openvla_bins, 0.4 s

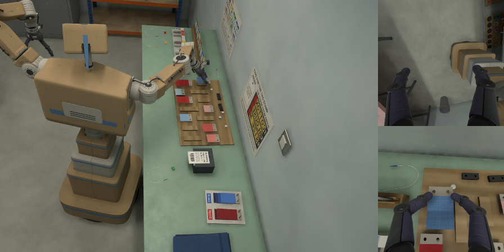R 116 -314 2100, 49 47 74, 11 80 -59, 37, tips 0 -25 146, 0 28 147. L -860 -427 1804, -15 60 79, 98 22 2, 126, tips 0 75 146, 0 -74 147. Base. Camera 1528, 15 -60 -79

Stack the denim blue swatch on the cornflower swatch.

132 139 119 128 128 128 45 128 128 128 128 128 128 128 129 127 128 128 128 255 128 128 128 128 128 128 128 128 128
